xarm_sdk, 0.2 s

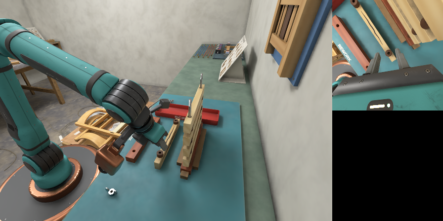R 703 59 880, 14 38 -92, 94 -34 0, 42. Camera 889 -302 1270, -33 78 -54, 93 36 -4
arm.set_servo_cartesian([702.8, 58.8, 879.6, 179.9, -23.8, 70.0])
arm.set_gripper_position(326)

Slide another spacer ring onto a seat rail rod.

arm.set_servo_cartesian([701.8, 57.4, 876.0, 179.9, -24.2, 69.5])
